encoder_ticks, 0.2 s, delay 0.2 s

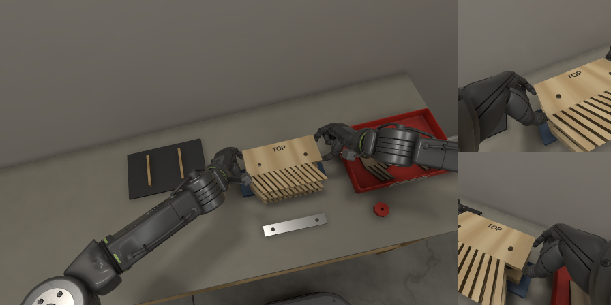R joints 92 50 -100 109 59 -44 83, 565 -103 118, 0 46 -89, 100 -1 0, 27, tips 12 12 104, 13 67 106, 5 37 62, -8 34 56, -18 33 50. L joints 101 47 -112 109 58 -38 91, 564 100 117, 1 -46 -89, -100 -2 0, 27, tips 12 -12 104, 13 -66 105, 6 -36 62, -8 -34 55, -18 -33 50. Torso joints 673. Base. Camera 268 114 814, 44 2 -90, -19 -97 -11
3090,2616,912,3285,2725,1551,2994,27,12,12,104,13,67,106,5,37,62,-8,34,56,-18,33,50,3199,2588,769,3288,2710,1614,3080,27,12,-12,104,13,-66,105,6,-36,62,-8,-34,55,-18,-33,50,673,0,0,2048

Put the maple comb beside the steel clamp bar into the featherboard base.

3081,2609,914,3286,2710,1553,3010,27,27,13,104,14,67,105,5,37,61,-8,34,56,-17,33,49,3189,2581,774,3289,2693,1614,3098,27,28,-11,104,14,-67,105,6,-36,62,-8,-34,55,-18,-33,49,673,0,0,2048
